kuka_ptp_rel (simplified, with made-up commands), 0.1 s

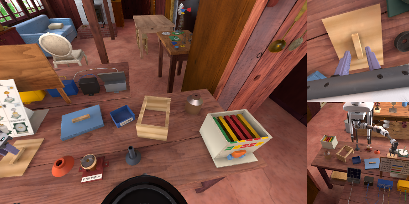R joints -85 89 88 52 -88 -91 38, 587 583 57, 0 0 -100, 8 100 0, 36. Torso joints 666. Base. Camera 250 -14 601, 70 -12 -70, -17 -99 0

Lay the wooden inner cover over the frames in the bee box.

PTP_REL {A1 0.08, A2 -0.02, A3 1.41, A4 -0.12, A5 -0.86, A6 1.12, A7 0.01}
SET_torso({t1 -1.4})
